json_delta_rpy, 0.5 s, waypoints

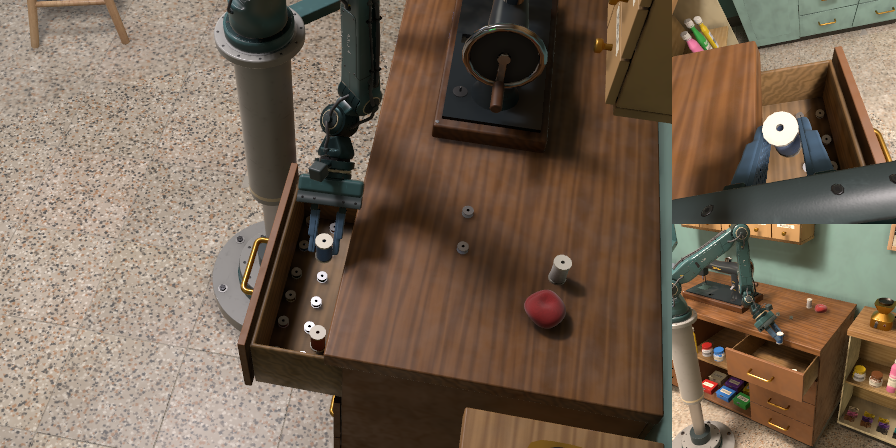R 438 -138 815, 55 -51 -66, -67 -75 3, 30. Camera 1182 -608 2087, -49 33 -81, 55 83 0

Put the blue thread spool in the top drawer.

{"arm": {"position": {"x": -31.8, "y": -12.2, "z": -22.6}, "rotation": {"roll": -0.3, "pitch": -0.5, "yaw": -0.6}, "grip": 0.00}}
